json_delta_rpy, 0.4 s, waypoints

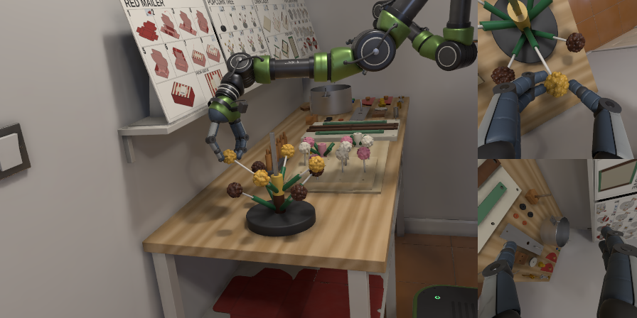R 458 -506 308, 68 -52 -52, 41 -31 86, 126, tips 0 -75 146, 12 74 147, -12 74 147. L 666 473 183, -10 28 -96, 51 84 19, 31, tips 0 25 145, 12 -23 146, -12 -24 146. Base. Camera 191 1496 507, 38 -88 -29, -92 -36 -12

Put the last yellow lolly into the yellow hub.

{"right": {"index": {"index_x": 0.0, "index_y": -0.1, "index_z": 0.0}, "middle": {"middle_x": 0.0, "middle_y": -0.1, "middle_z": 0.0}}, "left": {"position": {"x": -1.9, "y": -0.3, "z": -2.2}, "rotation": {"roll": 0.0, "pitch": 0.0, "yaw": -0.1}, "grip": 0.12, "thumb": {"thumb_x": 0.0, "thumb_y": -10.6, "thumb_z": -2.6}, "index": {"index_x": 0.0, "index_y": 8.6, "index_z": -2.2}, "middle": {"middle_x": 0.0, "middle_y": 8.7, "middle_z": -2.2}}}
